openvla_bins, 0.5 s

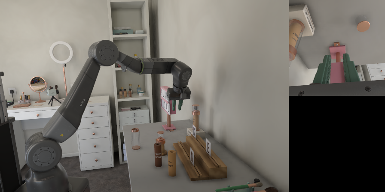R 172 64 1113, -2 79 61, -99 8 -13, 22. Base. Camera 457, -5 -98 -19

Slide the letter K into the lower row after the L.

169 159 53 129 139 131 50 128 128 128
